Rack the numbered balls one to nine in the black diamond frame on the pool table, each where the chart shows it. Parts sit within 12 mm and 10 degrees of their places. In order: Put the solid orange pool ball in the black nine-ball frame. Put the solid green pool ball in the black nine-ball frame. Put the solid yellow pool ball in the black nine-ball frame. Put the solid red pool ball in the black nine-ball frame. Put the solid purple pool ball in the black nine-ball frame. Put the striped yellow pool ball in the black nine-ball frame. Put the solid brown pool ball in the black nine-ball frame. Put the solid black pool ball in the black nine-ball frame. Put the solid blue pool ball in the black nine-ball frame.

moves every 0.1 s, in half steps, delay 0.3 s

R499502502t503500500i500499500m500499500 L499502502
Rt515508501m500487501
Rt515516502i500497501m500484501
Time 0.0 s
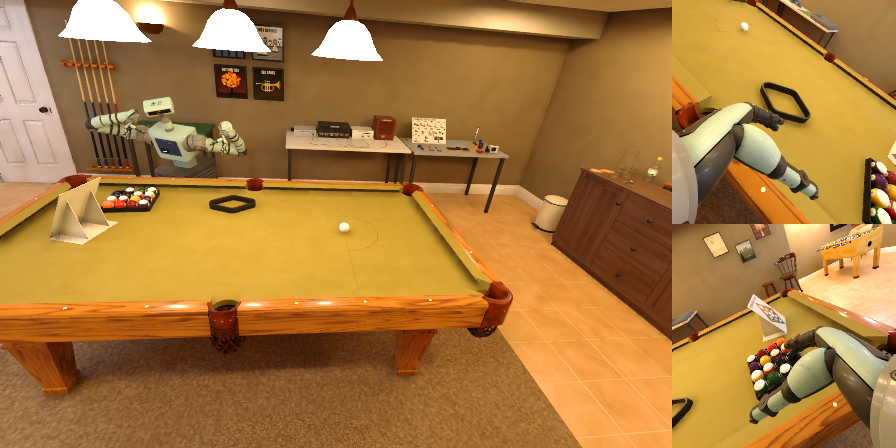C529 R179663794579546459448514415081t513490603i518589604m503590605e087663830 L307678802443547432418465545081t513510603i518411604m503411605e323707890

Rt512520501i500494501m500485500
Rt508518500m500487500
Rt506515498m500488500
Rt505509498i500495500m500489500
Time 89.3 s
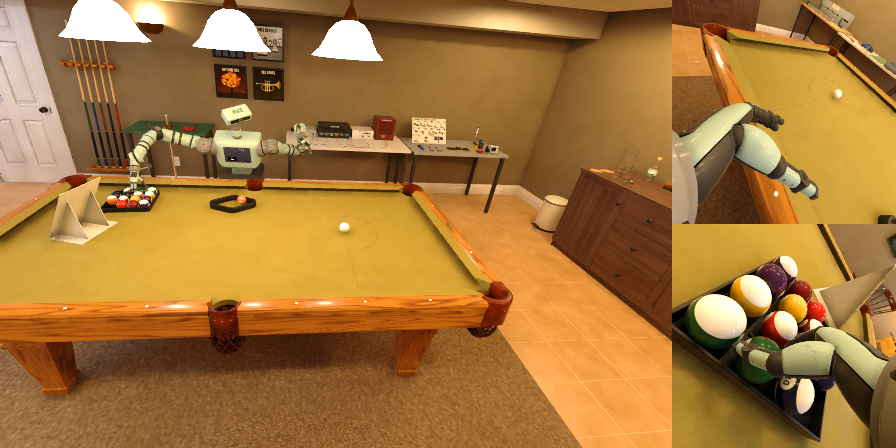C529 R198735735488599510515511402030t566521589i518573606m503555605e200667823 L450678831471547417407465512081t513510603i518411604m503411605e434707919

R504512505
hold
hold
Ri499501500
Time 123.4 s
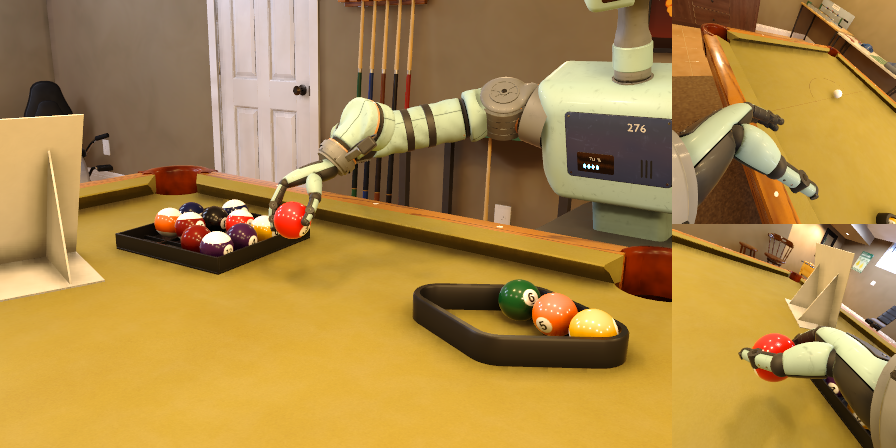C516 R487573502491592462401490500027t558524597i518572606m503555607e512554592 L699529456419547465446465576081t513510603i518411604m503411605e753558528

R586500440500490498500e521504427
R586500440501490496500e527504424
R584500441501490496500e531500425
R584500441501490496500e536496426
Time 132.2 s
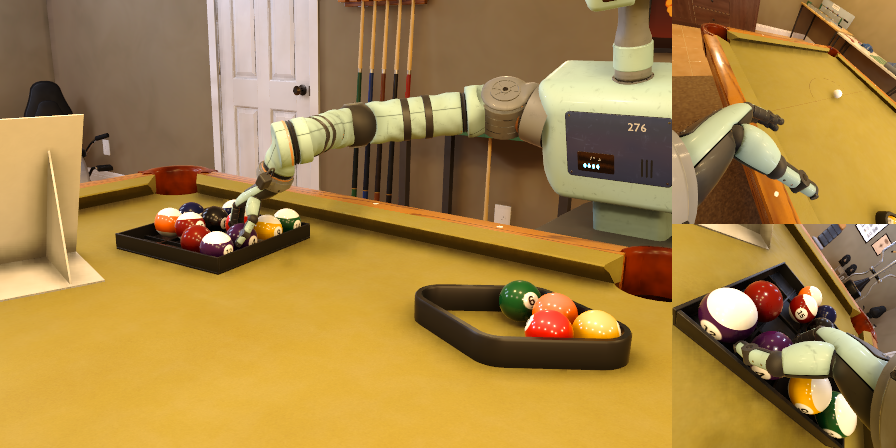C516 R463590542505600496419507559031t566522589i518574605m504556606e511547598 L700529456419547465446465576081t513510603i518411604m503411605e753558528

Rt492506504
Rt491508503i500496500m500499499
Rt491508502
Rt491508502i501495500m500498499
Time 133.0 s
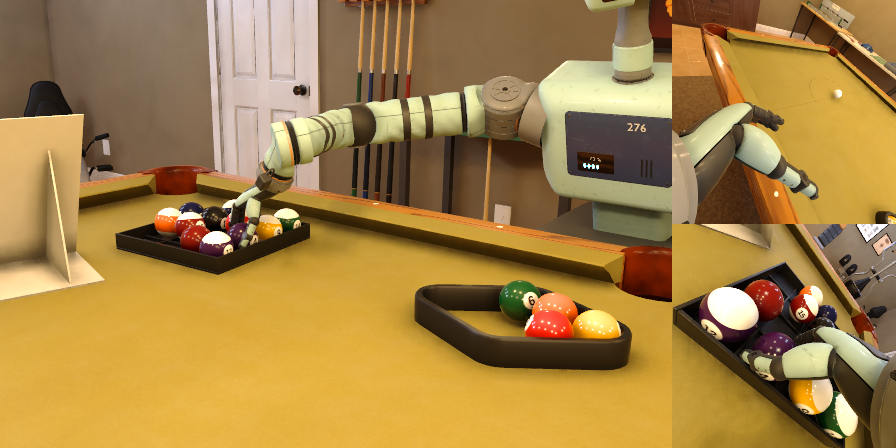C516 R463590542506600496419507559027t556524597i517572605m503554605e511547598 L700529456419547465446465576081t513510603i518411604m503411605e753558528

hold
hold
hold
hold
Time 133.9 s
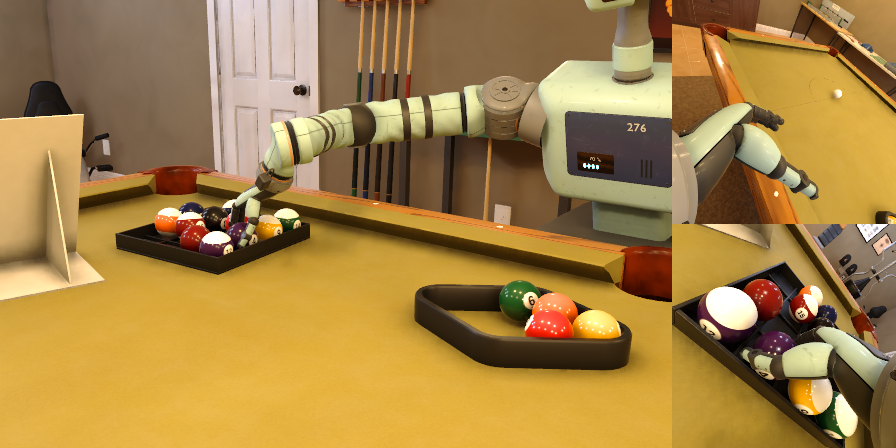C516 R463590542506600496419507559025t557525596i517572605m503553605e511547599 L699529456419547465446465576081t513510603i518411604m503411605e753558528

R502498500t498509499
R502496500
R500492502
R500484502t496507500
R502474501t494506501i501496500
R502464501t492505503
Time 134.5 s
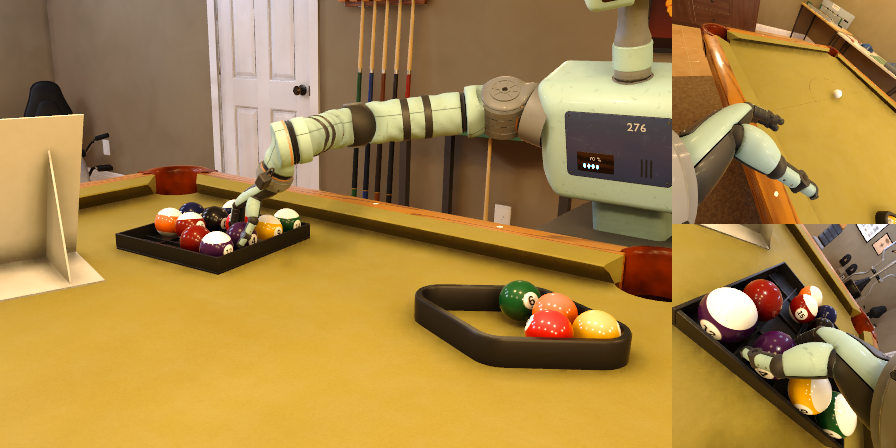C516 R463590542506600496419507559024t559526595i517572605m503553605e511547599 L699529456419547465446465576081t513510603i518411604m503411605e753558528

R502462501
R500474502
R500492502t498508499
Rt500509498
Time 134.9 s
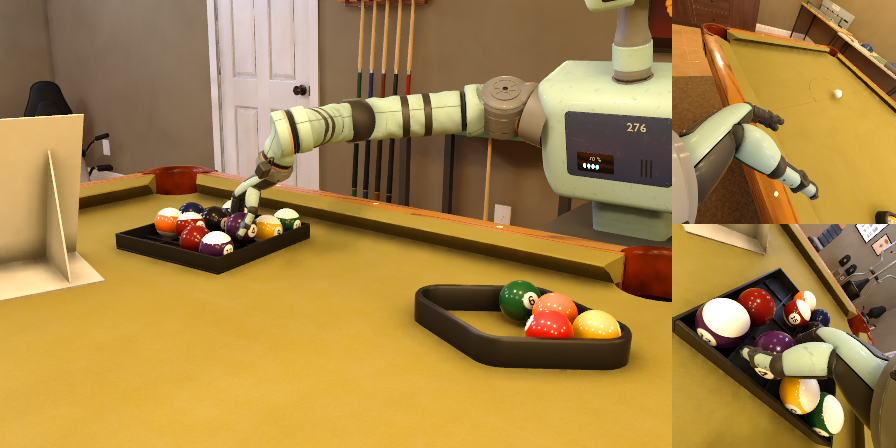C516 R463585542506600496419507559024t558526595i517572605m503552605e511544599 L699529457419547465446465576081t513510603i518411604m503411605e753558528

Rt501509498
R502496501t499507499
R504484499500498502500t495505501
R507470494501492504500t491504503i500496500
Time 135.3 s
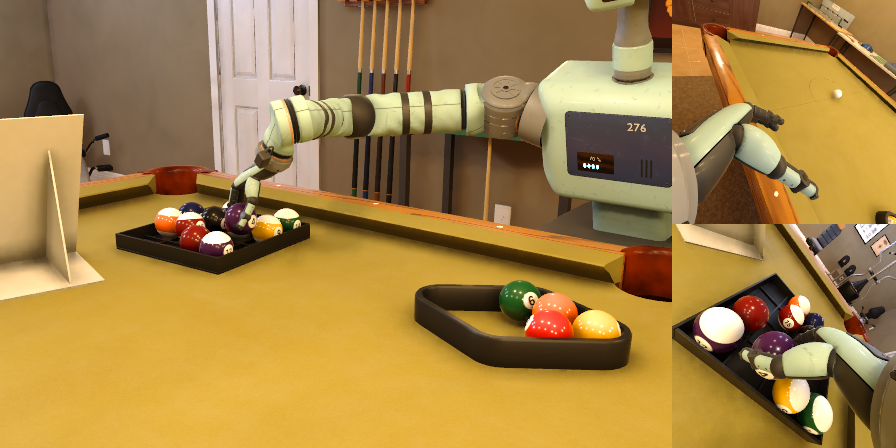C516 R463581542506600496419507559025t558525596i517573605m503553605e510542599 L699529456419547465446465576081t513510603i518411604m503411605e753558528

R519460483503482505500
R532460470504472509500
R542472459505468511500t497507500
R548484453507468511500t498508499e500508482
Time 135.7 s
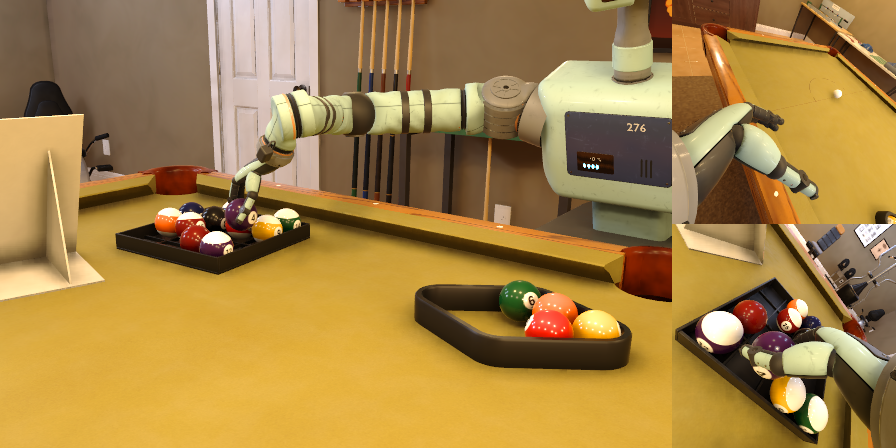C516 R464578541505600497418506556024t559526595i517573605m503552605e510541599 L699529457419547465446465576081t513510603i518411604m503411605e753558528

R549494449507468511500t499508499m500497499
R549500449505466511500
R551500449505466511500t496507500
R551500449505468511500t494506502
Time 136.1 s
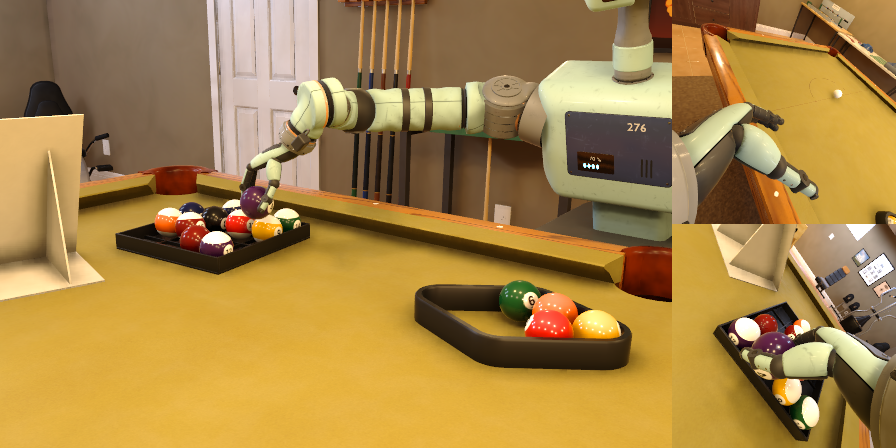C516 R472571533497600501407497536025t558525596i517573605m503553605e510540597 L700529457419547465446465576081t513510603i518411604m503411605e753558528

R549502447505466511500
R549502447504466509500
R549500449506468509500
R549500449507466511500
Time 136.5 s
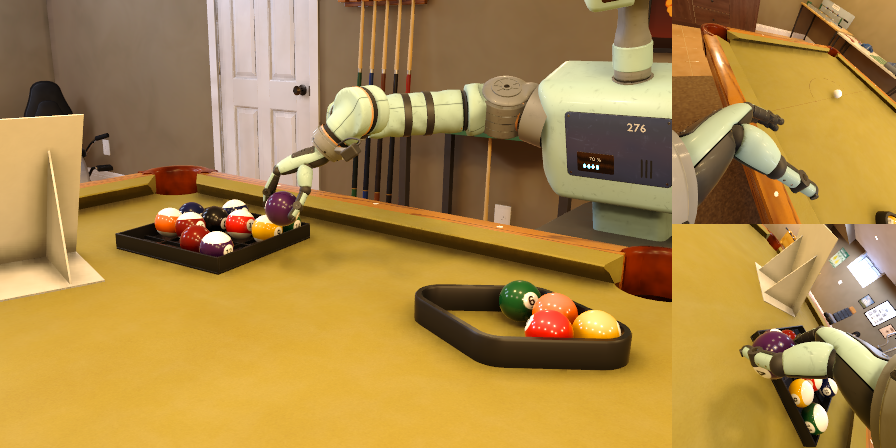C516 R482571521487599504401487511023t559526595i517573605m503552605e510543591 L700529456419547465446465576081t513510603i518411604m503411605e753558528

R549500447505466511500
R549500447505466511500
R549500447505466511500
R549500447505466511500
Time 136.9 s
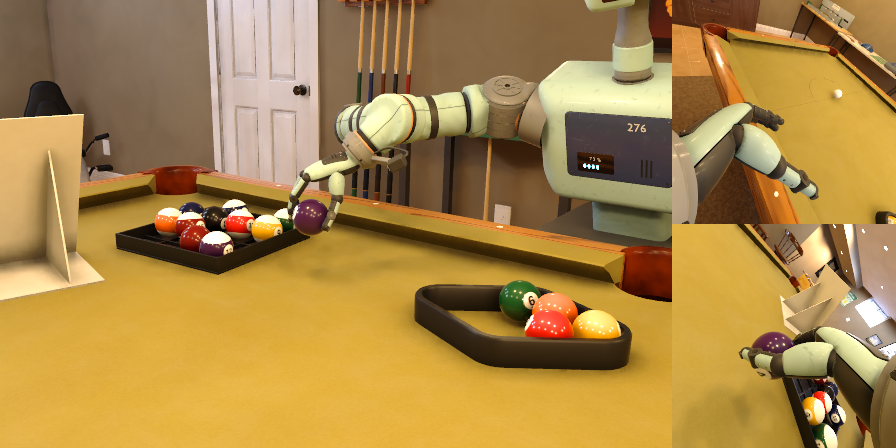C516 R493571509478597505403479484025t558525596i517573605m503552605e512546584 L700529456419547465446465576081t513510603i518411604m503411605e753558528

R549500447505466511500
R548500445505466511500
R548500445505466511500
R549500447504466509500
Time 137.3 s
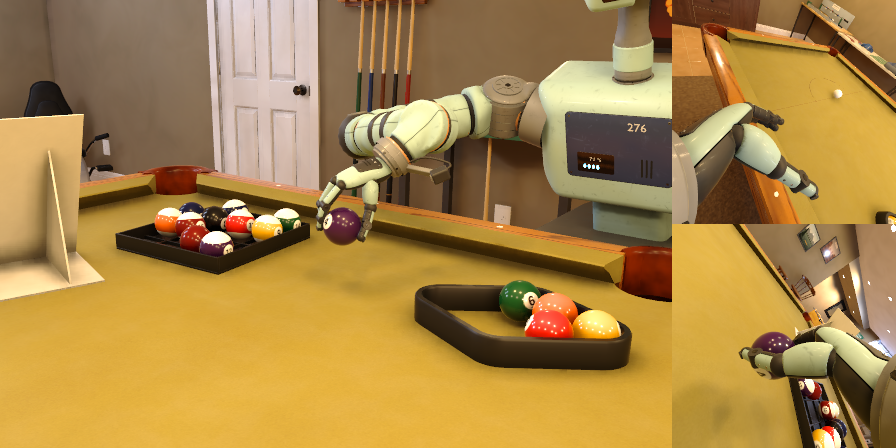C516 R503571496469595502413472459025t558525596i517573605m503552605e514549575 L700529456419547465446465576081t513510603i518411604m503411605e753558528

R548498445504466509500
R548500445505468511500
R548500445505468511500
R550500445504466509500e516486465
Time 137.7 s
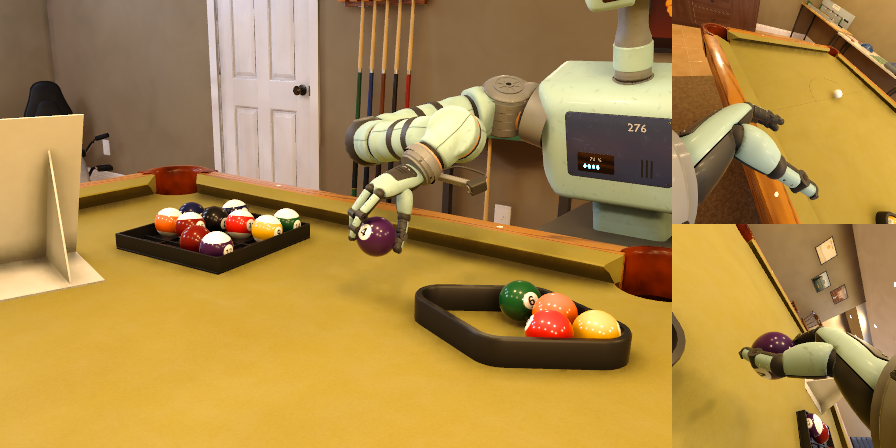C516 R514571483461592497429468437025t558525596i517573605m503552605e517550567 L700529456419547465446465576081t513510603i518411604m503411605e753558528

R550498445504466509500
R548498445505466511500
R548500445502466510500
R550500443504466509500
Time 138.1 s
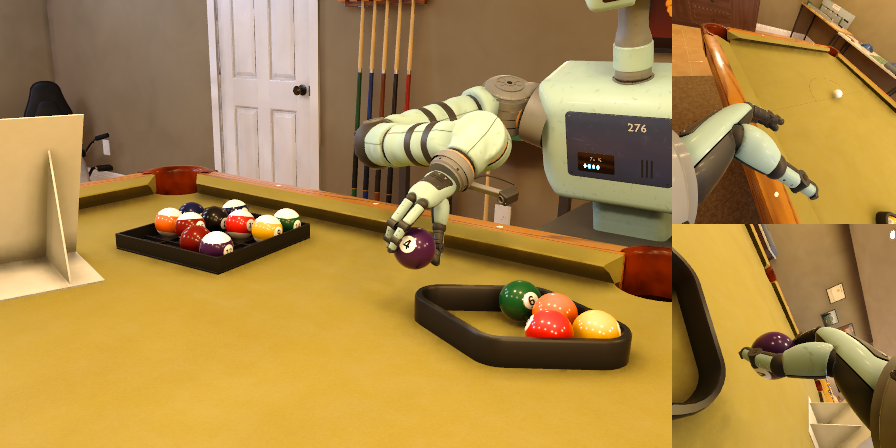C516 R524571470454589491450466420025t558525596i517573605m503552605e521549558 L700529456419547465446465576081t513510603i518411604m503411605e753558528

R550502443505466511500
R548506445504466509500e523484466
R542516453504472507500e522488470
R532522463501480506500e523500476
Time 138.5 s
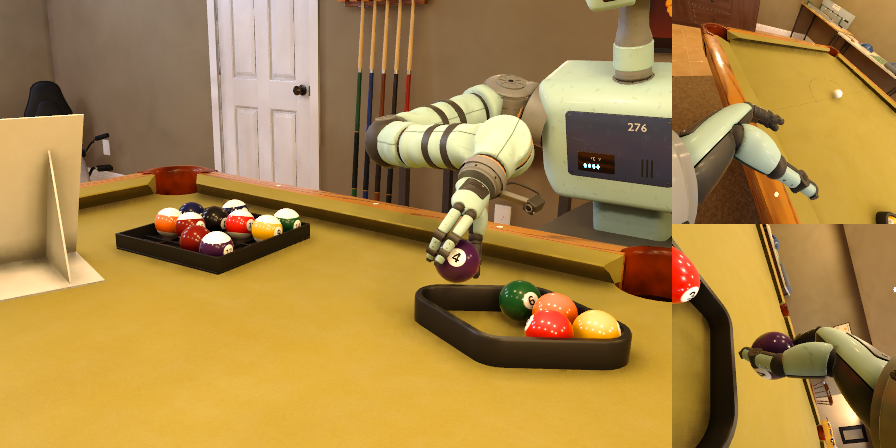C516 R536570456450585483476467409025t558525596i517573605m503552605e526548550 L700529456419547465446465576081t513510603i518411604m503411605e753558528

R518514481500490502500e515502486
R506506499500496498500e503498497
hold
hold
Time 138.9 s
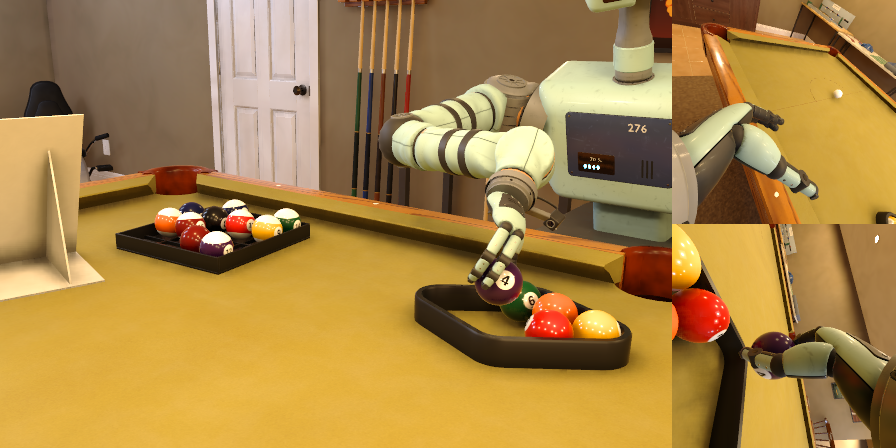C516 R545574445449582475498470405025t558525596i517573605m503552605e531546543 L700529456419547465446465576081t513510603i518411604m503411605e753558528

R499500502
hold
R501512504
R501536506
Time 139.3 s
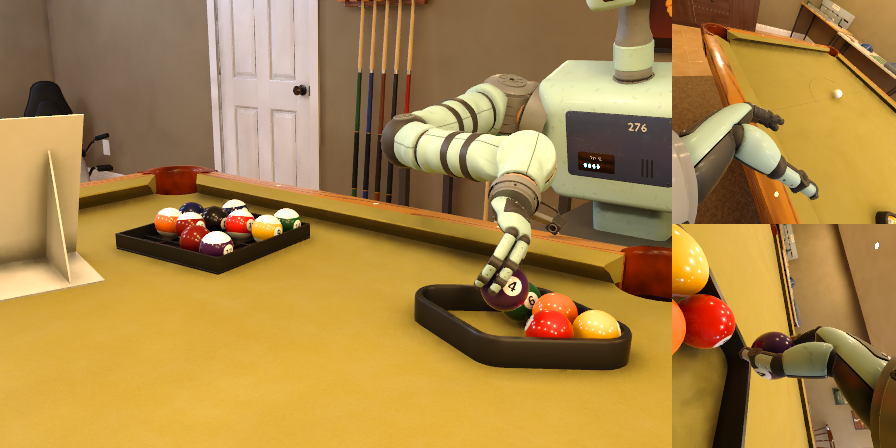C516 R546574444450582474499470405025t558525596i517573605m503552605e532547543 L700529456419547465446465576081t513510603i518411604m503411605e753558528

R499550506
R499552504
R499540504
R501520504
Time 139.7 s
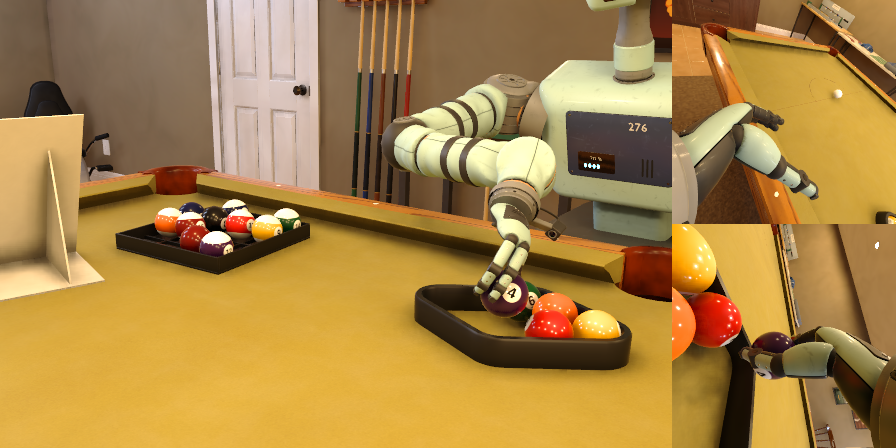C516 R546578444450582474499470405025t558525596i517573605m503552605e532549543 L700529456419547465446465576081t513510603i518411604m503411605e753558528

R503508503
R500502502
hold
hold
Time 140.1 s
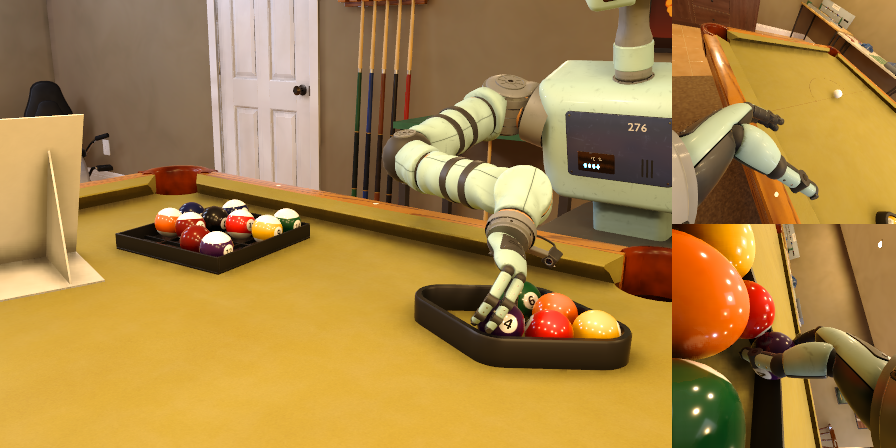C516 R546586445450582474499470405025t558525596i517573605m503552605e532554544 L700529456419547465446465576081t513510603i518411604m503411605e753558528

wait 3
R499500504
hold
Rt497507500
hold
Rt496507500
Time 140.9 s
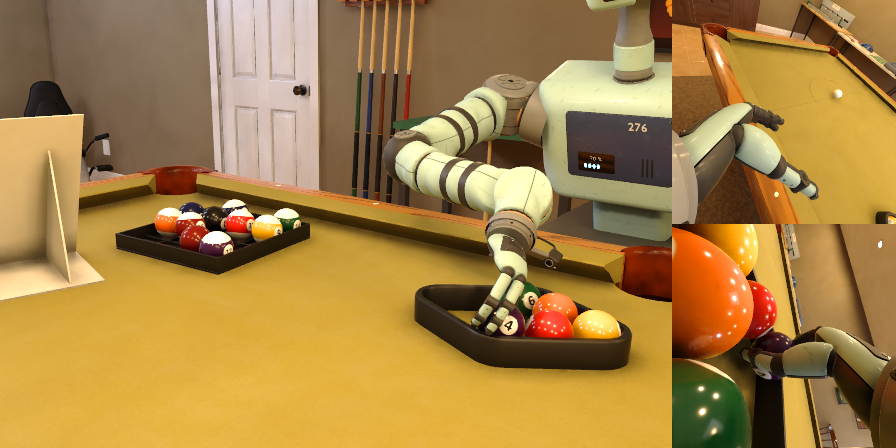C516 R546587445450582474499470405025t558525596i517573605m503552605e532554544 L700529456419547465446465576081t513510603i518411604m503411605e753558528

Rt505496497i502501500m500503500
Rt505497496
Rt506497496
Rt505496496m500503500
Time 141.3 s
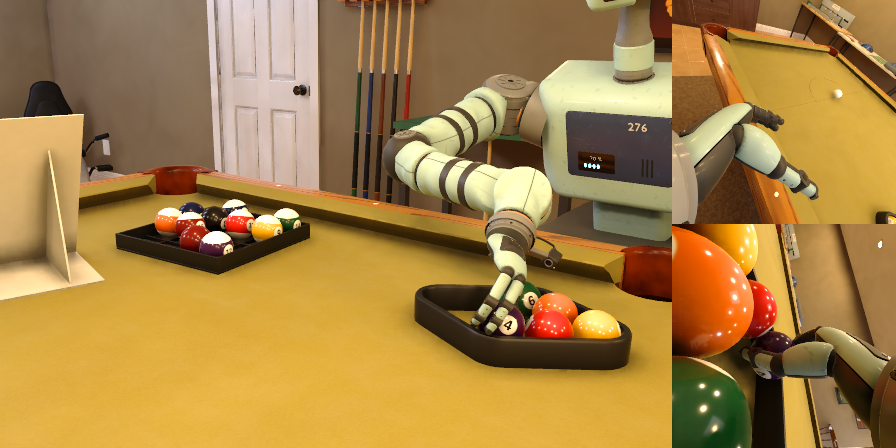C516 R545587445450582474499470405024t559525596i517573605m503552605e532554544 L700529456419547465446465576081t513510603i518411604m503411605e753558528

Rt506494496m500502500
Rt505496496i501500500m500501500
Rt504498497m500499500
Ri501501500
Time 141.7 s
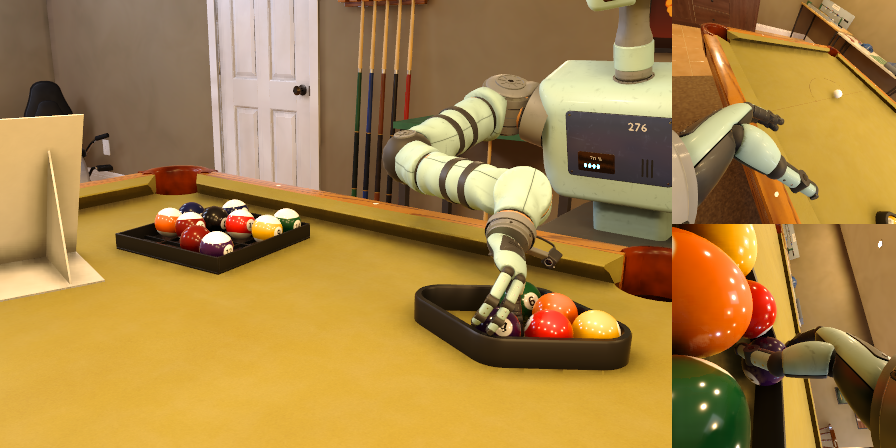C516 R545587445450582474499469405030t565522591i519574605m503555605e532554544 L700529456419547465446465576081t513510603i518411604m503411605e753558528

Ri501501500
Ri502501500
hold
hold
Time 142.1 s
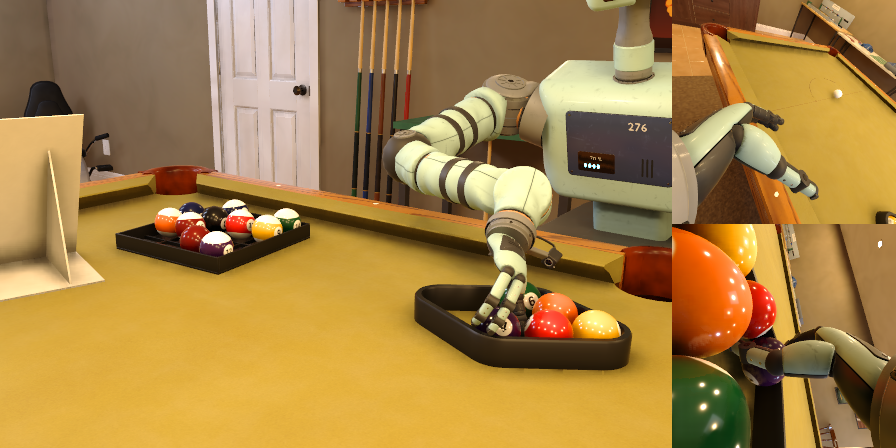C516 R546587445450582474499469405034t571518587i520575605m503555605e532554544 L700529456419547465446465576081t513510603i518411604m503411605e753558528

R505482505
R511458510i501500500e495472497
R501438520t498501501i501500500e484462504
R485430532501502498500t497502502e474460519
R464446554502502493500t497503502e459468543
R444468573502502491500t497503501m501500500e448476566
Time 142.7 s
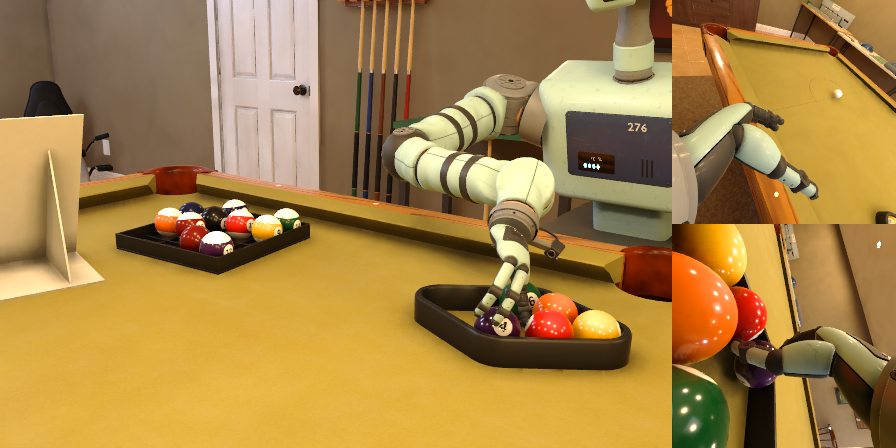C516 R547582445450582474499469405035t571518587i521575605m503555605e532551544 L700529456419547465446465576081t513510603i518411604m503411605e753558528

R433488582503504489500t498502501e446484581
R430498585505504488500t498501501e453486585
R430502585505504488500e458486590
R432504584505504488500e465482593
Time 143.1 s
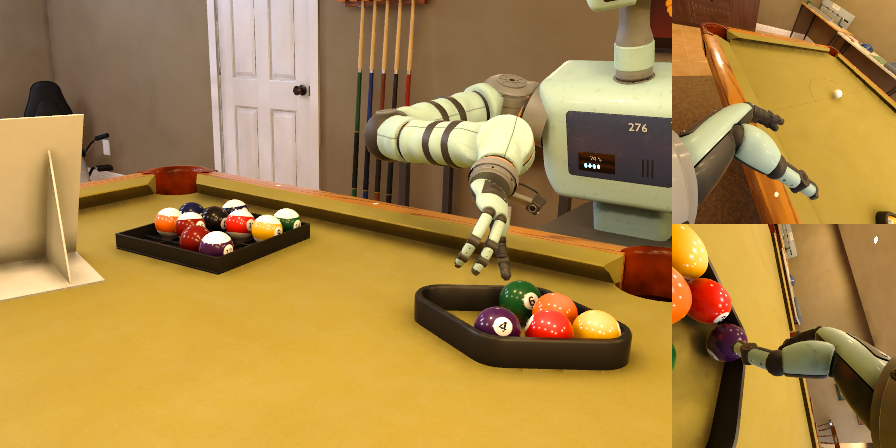C516 R540570456453584475497470405032t568520589i522575605m503555605e523545554 L700529456419547465446465576081t513510603i518411604m503411605e753558528

R432504584507504488500
R430504585507504488500
R430504585507504488500
R430504585509504487500
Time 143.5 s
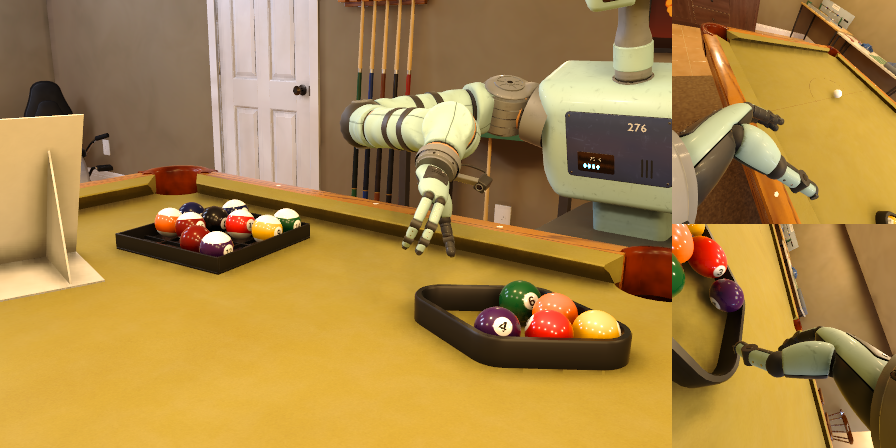C516 R525570475460589479492474404031t566521590i522575605m504555605e513542574 L700529456419547465446465576081t513510603i518411604m503411605e753558528

R431502582511504487500
R431502582511504485500
R431504582513504485500
R433504582513504485500
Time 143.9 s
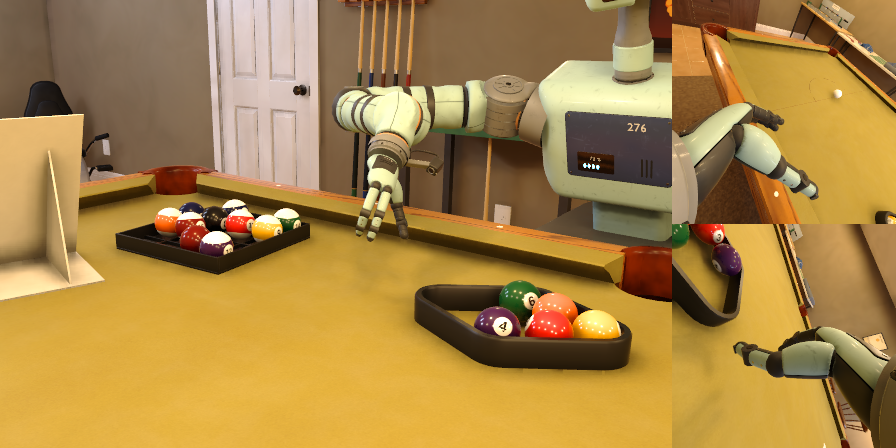C516 R510571493467593485488480403031t566521590i522575605m504555605e510537595 L700529456419547465446465577081t513510603i518411604m503411605e753558528

R433502582515506484500
R433502582517506486500
R435502581515506486500
R435504581517506484500
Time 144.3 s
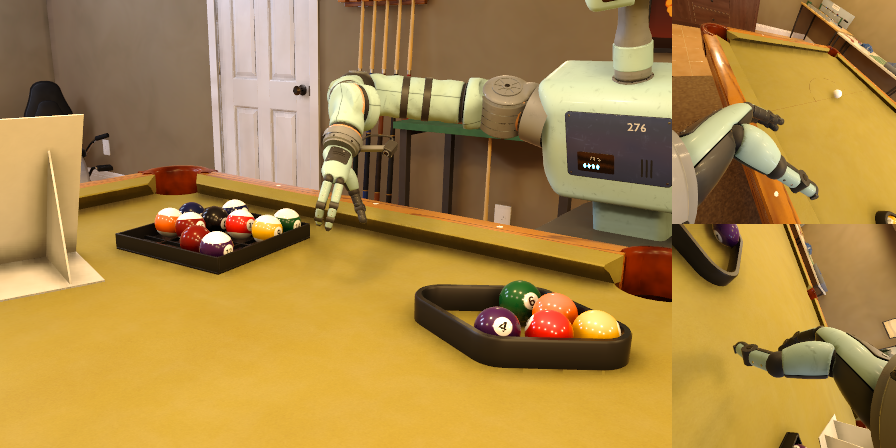C516 R495571511478597494483490402031t566521590i522575605m504555605e512531610 L700529456419547465446465577081t513510603i518411604m503411605e753558528

R433504582519506483500
R433504582517506484500
R437506579517506484500
R442510574517506486500
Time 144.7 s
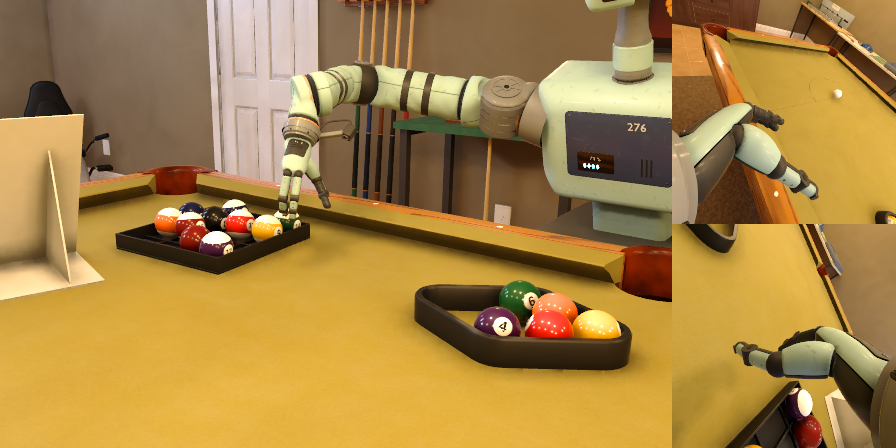C516 R481572530490599507479504402031t566521590i522575605m504555605e515527618 L700529457419547465446465577081t513510603i518411604m503411605e753558528

R451518561514504490500
R466524545509504494500e495504489
R483518525505502497500
R496508509
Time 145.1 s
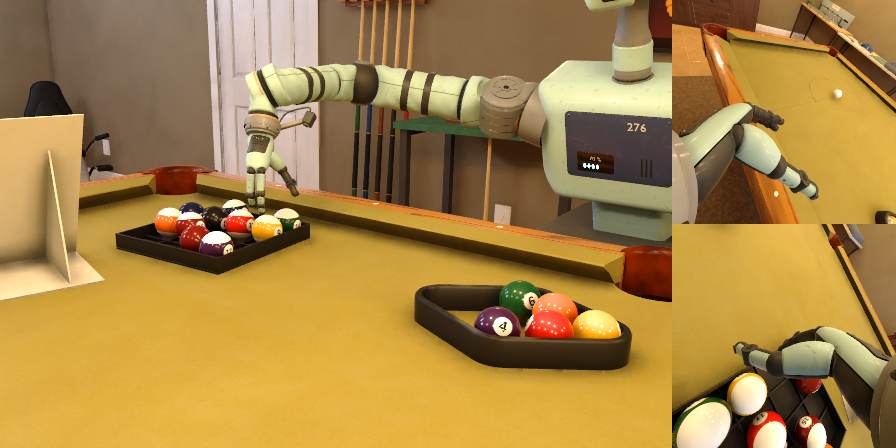C516 R467573548503598519476519405031t566521590i522575605m504555605e515527619 L699529457419547465446465577081t513510603i518411604m503411605e753558528

hold
hold
hold
hold
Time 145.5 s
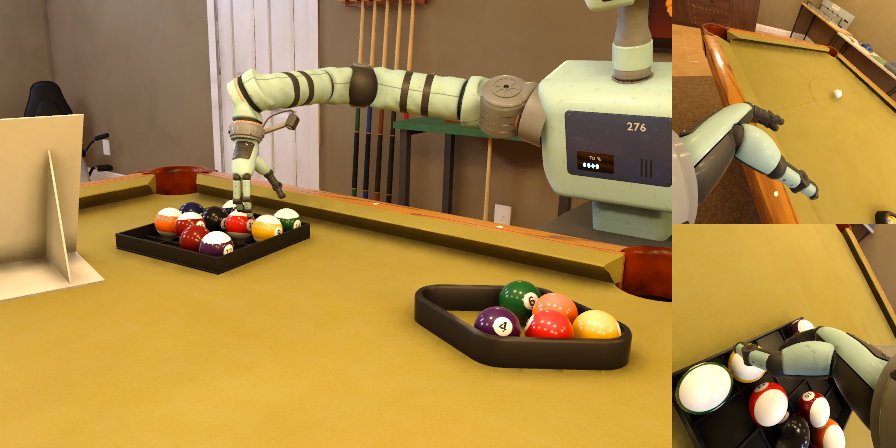C516 R462576554507597523476524406031t566521590i522575605m504555605e514528617 L699529457419547465446465576081t513510603i518411604m503411605e753558528

hold
R504500499
hold
hold
hold
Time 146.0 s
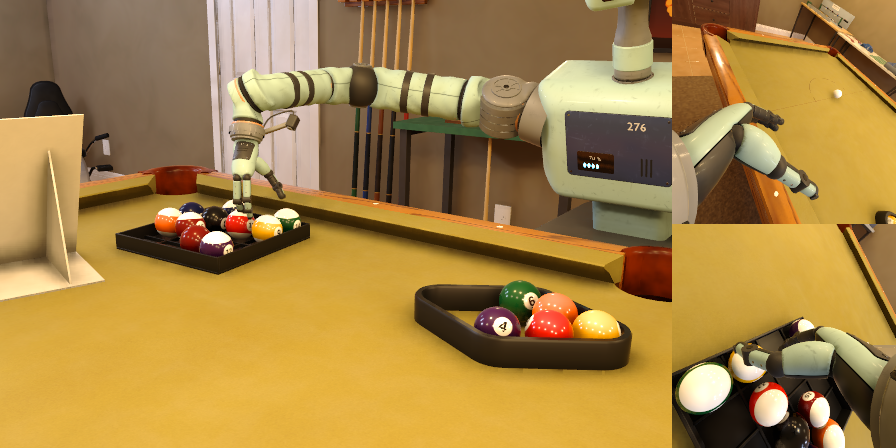C516 R462576554507597523476524406031t566521590i522575605m504555605e514528617 L699529457419547465446465576081t513510603i518411604m503411605e753558528

Ri497498500
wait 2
Ri498499500
hold
Ri499500500
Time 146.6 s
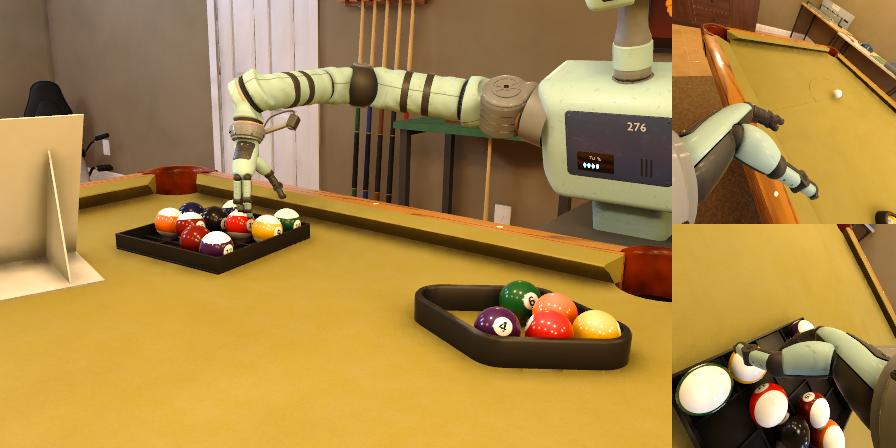C516 R462576554507597523476524406031t566521590i521574605m504555605e514528617 L699529457419547465446465576081t513510603i518411604m503411605e753558528

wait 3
R502534500
R502562501
R503554505
R506534507
R506522509
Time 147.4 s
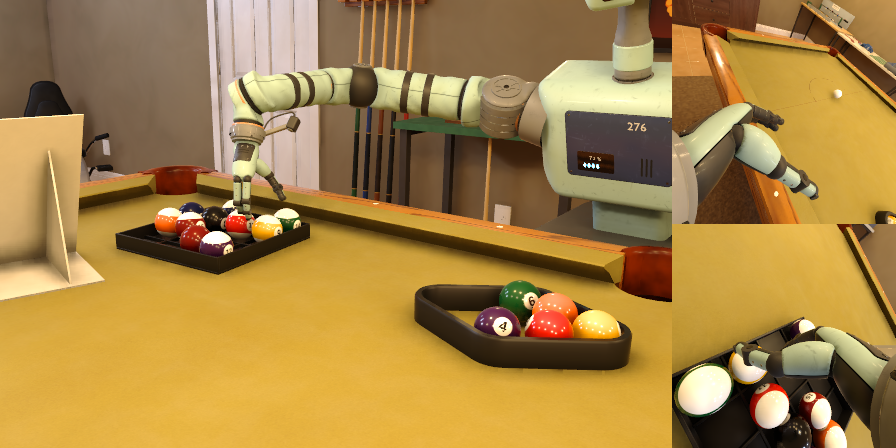C516 R462577554507597523476524406030t566521590i518573605m504555605e514529617 L700529457419547465446465576081t513510603i518411604m503411605e753558528

R506516507
R508514506
R507510504
R505506503
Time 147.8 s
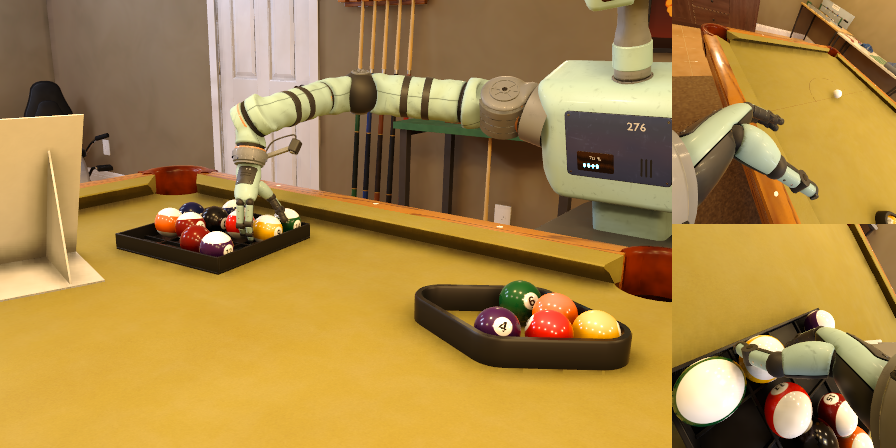C516 R463588555507597523476524406030t566521590i518573605m504555605e514532618 L699529457419547465446465576081t513510603i518411604m503411605e753558528

hold
hold
Rt492504505m500497500
Ri500495500
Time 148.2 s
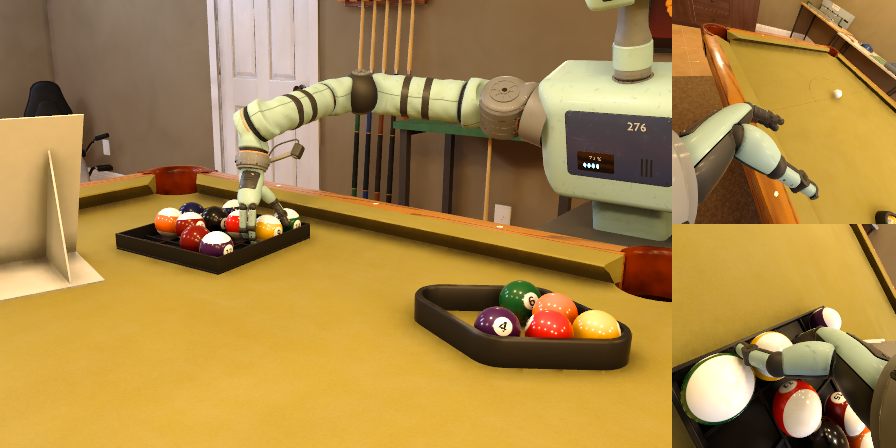C516 R464590555507597523476524406030t566521590i518573605m504555605e514532619 L699529457419547465446465576081t513510603i518411604m503411605e753558528

Rt492504505i500494500
Rt492505504
Rt491507503m500499500
Rt492507503m500498500
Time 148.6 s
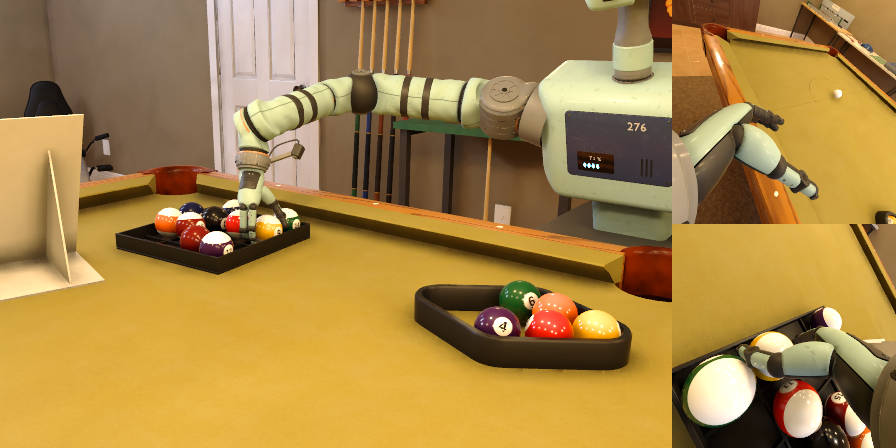C516 R464590555507597523476524406027t561523593i518572605m504553605e514532619 L699529457419547465446465576081t513510603i518411604m503411605e753558528

Rt492508502
Rt495508501i500495500
Rt498509499
hold
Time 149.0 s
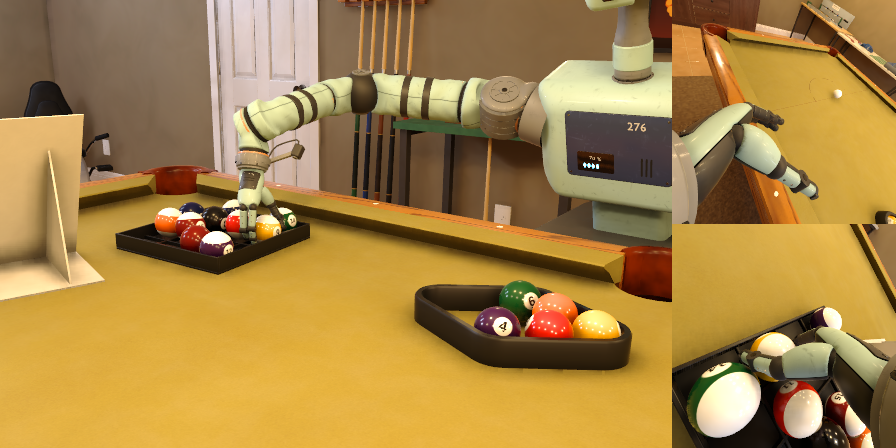C516 R464590555507597523476524406027t556522597i518571605m503553606e514532619 L699529457419547465446465576081t513510603i518411604m503411605e753558528

hold
hold
hold
Rt498508499
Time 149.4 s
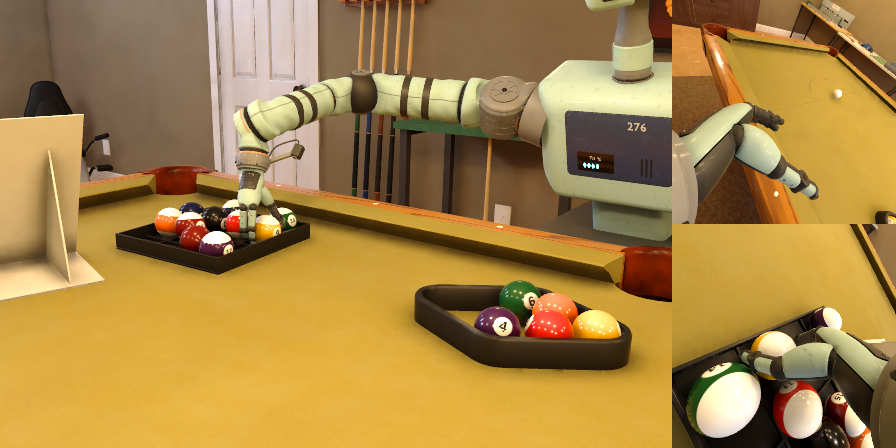C516 R464590555507597523476524406026t557523596i517572605m503552606e514532619 L699529457419547465446465576081t513510603i518411604m503411605e753558528

Rt499508499i500495500
hold
Rt498506500
Rt496505501i501496500
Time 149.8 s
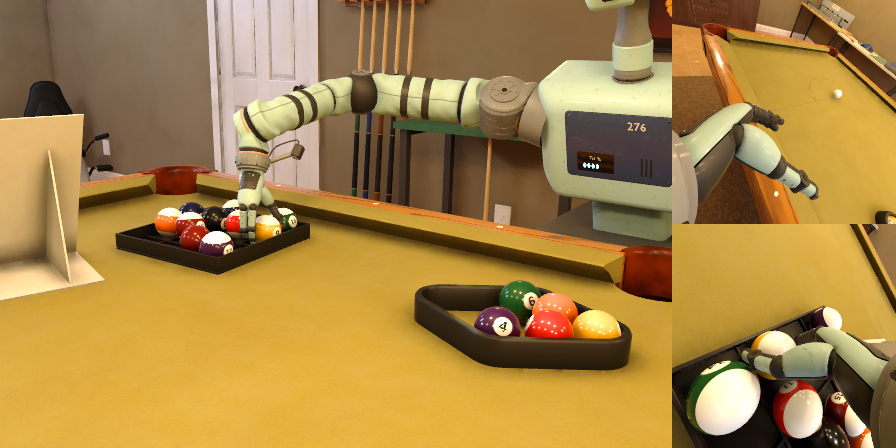C516 R464590555507597523476524406025t558524596i517572605m503552606e514532619 L699529457419547465446465576081t513510603i518411604m503411605e753558528

Rt494504502
hold
hold
R502498501
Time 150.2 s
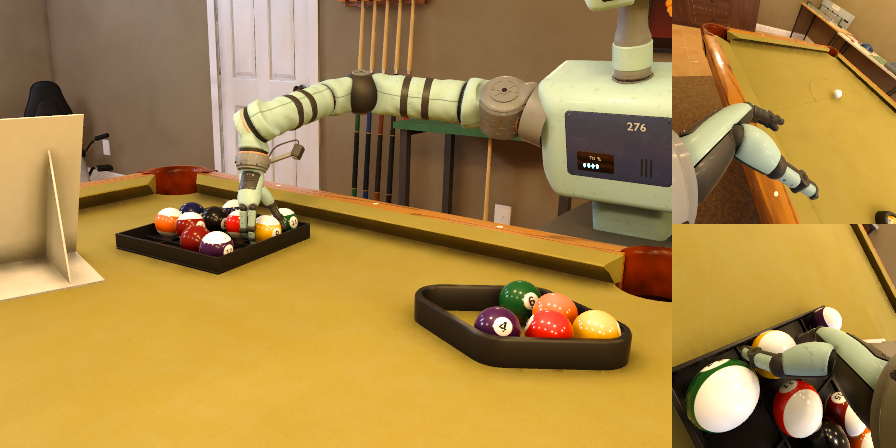C516 R464590555507597523476524406024t559525595i517572605m503551605e514532619 L699529457419547465446465576081t513510603i518411604m503411605e753558528

hold
R502496501
R502492501
R502484500
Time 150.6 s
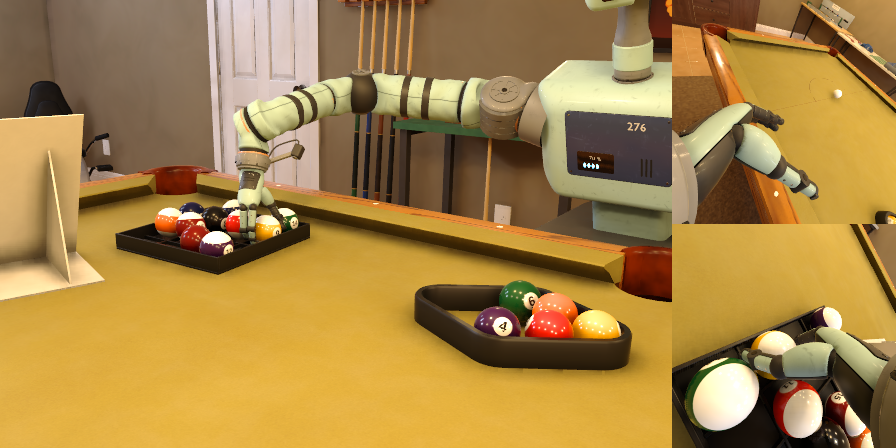C516 R464590555507597523476524406025t557524596i517572605m503552606e515532619 L699529457419547465446465576081t513510603i518411604m503411605e753558528

R502476500
R502464501
R502460501
R502474501
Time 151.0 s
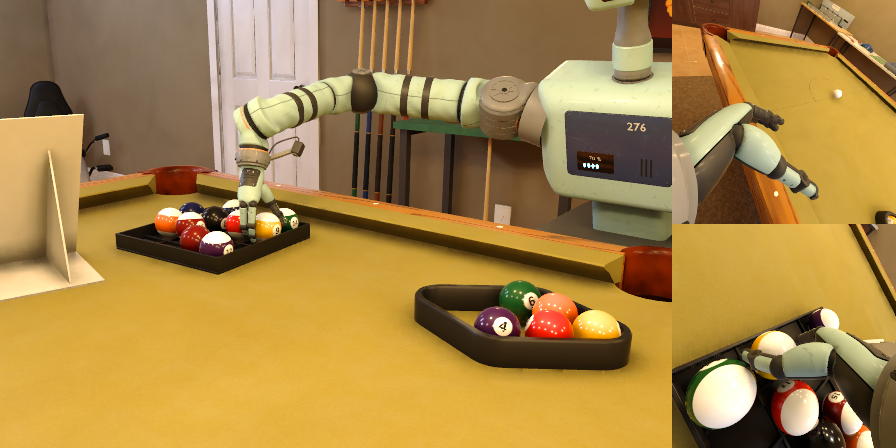C516 R464589556507597523476524406026t557524596i517572605m503552606e515531620 L699529457419547465446465576081t513510603i518411604m503411605e753558528

hold
R500498500
hold
R502498501
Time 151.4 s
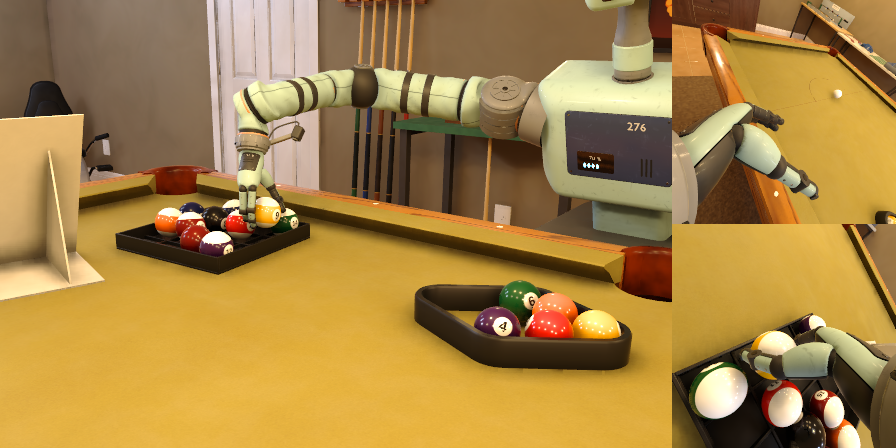C516 R464581556506597523476524406026t557524596i517572605m503552606e515529620 L699529457419547465446465576081t513510603i518411604m503411605e753558528

R504484499499496502500
R509470494497494503500
R521460476494486501500
R535458459491476504500
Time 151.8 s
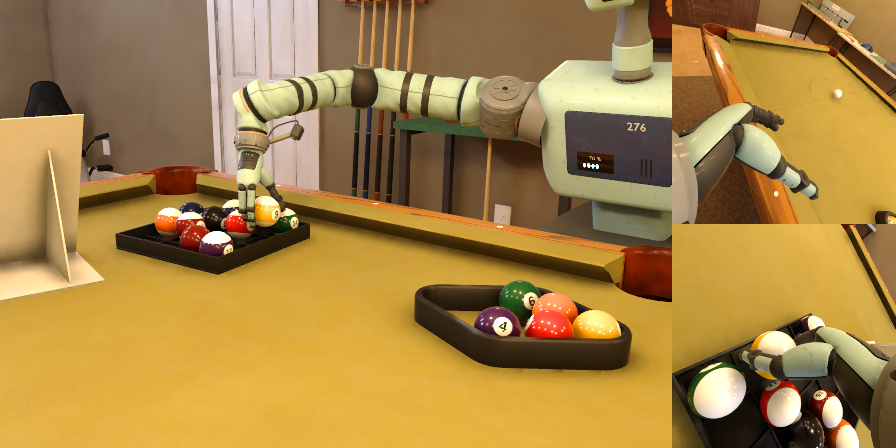C516 R464581555507597523476524406026t557524596i517572605m503552606e515529620 L699529457419547465446465576081t513510603i518411604m503411605e753558528

R551470440489470507500
R563484429487468505500
R567494426487466505500e493502481
R567498426487468505500
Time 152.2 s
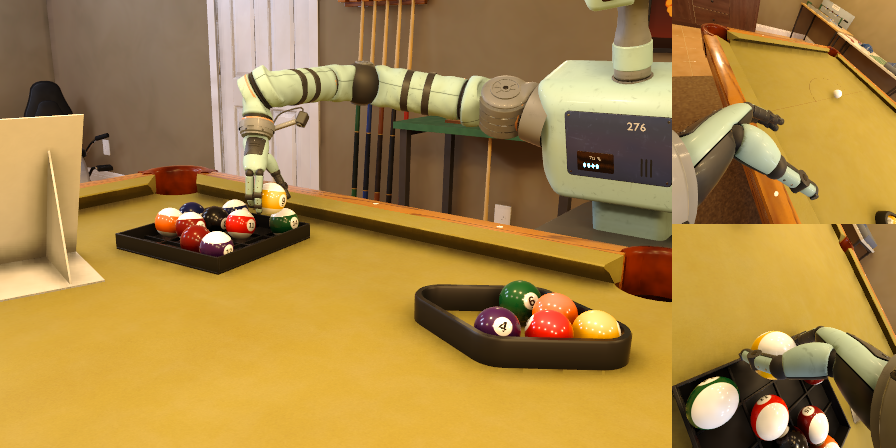C516 R468573550501598519486519403026t557524596i517572605m503552606e515527620 L699529457419547465446465576081t513510603i518411604m503411605e753558528

R568500424487468505500
R568500424485466506500
R567500426485466506500
R568500426486466503500
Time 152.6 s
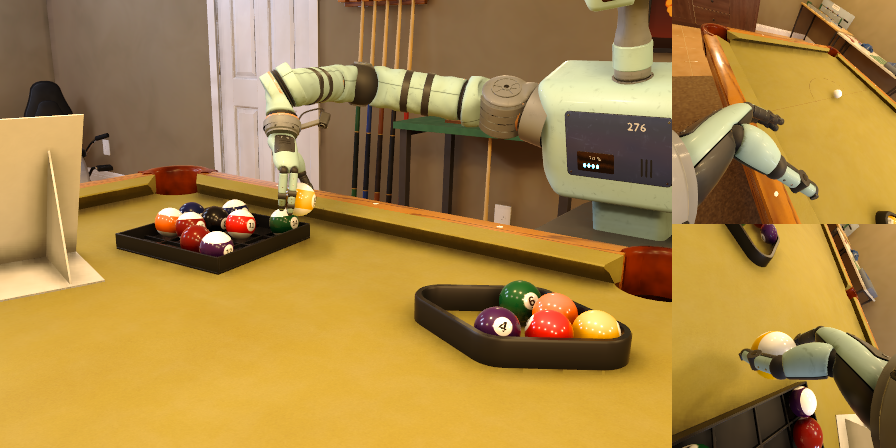C516 R481571533493599510510510401026t557524596i517572605m503552606e514528616 L699529457419547465446465576081t513510603i518411604m503411605e753558528

R568500426487466505500
R568500426485468506500
R568500426485468506500
R568498426487466505500e498518433
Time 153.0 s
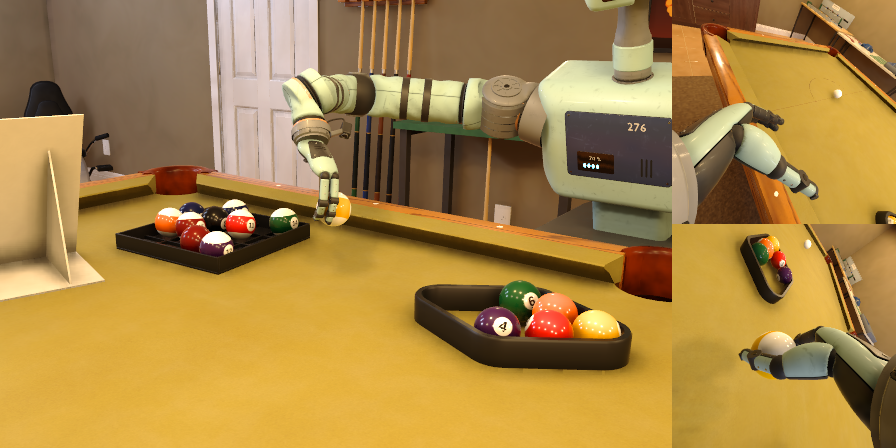C516 R496571516488599497535501406026t557524596i517572605m503552606e511533608 L699529457419547465446465576081t513510603i518411604m503411605e753558528

R568498426487466505500
R571500427485468506500
R569500428485468506500
R569498428487466505500
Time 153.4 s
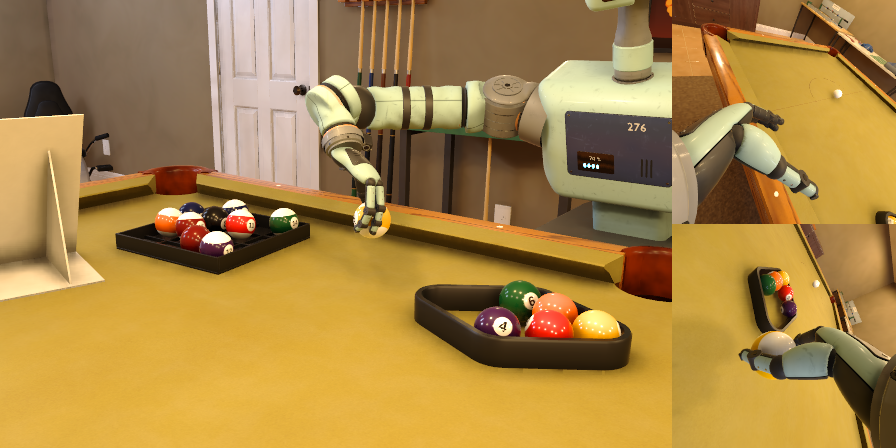C516 R511571498486598484558495419026t557524596i517572605m503552606e510538594 L699529456419547465446465576081t513510603i518411604m503411605e753558528

R571498427487466507500
R571498427485468508500
R571498429485468506500
R569500430485468506500
